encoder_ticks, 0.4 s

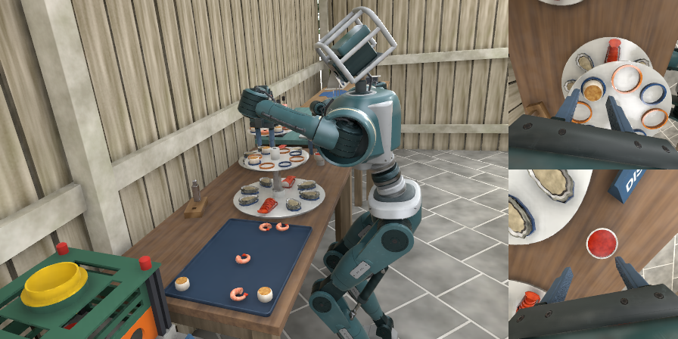R joints 83 99 -91 135 -94 83 -100, 276 -377 869, 1 2 -100, -70 -71 -2, 78. L joints 112 2 -99 83 -67 85 -22, 424 -66 999, 1 0 -100, -99 17 -1, 49. Torso joints 335. Base. Camera -142 1332 1446, 39 -85 -35, -92 -38 -10
2993,3176,1009,3579,973,2988,915,78,3326,2075,917,2987,1285,3016,1795,49,335,0,0,2048

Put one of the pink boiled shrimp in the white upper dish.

2994,3176,1011,3580,974,2990,915,78,3399,2201,939,3086,1337,3061,1842,59,334,0,0,2048
